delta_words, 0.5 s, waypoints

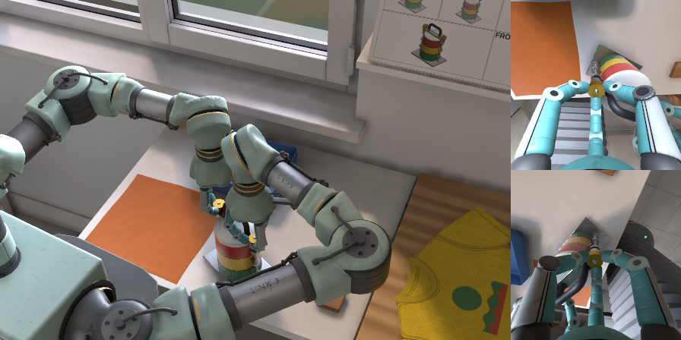R -47 1047 870, 0 100 0, -62 0 -78, 19, tips 0 -20 146, 16 8 146, -12 9 146. L -121 1048 963, 0 100 0, 100 0 6, 18, tips 0 20 145, 15 -10 146, -11 -6 145. Base. Camera 1205, -3 70 71, 100 4 0

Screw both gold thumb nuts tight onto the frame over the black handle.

R right 1 up 1 near 1 cw 9 close 15t500514494i481491490m516488489 L right 1 up 1 near 1 cw 6 close 15t500487494i484514489m516510490 B500500500
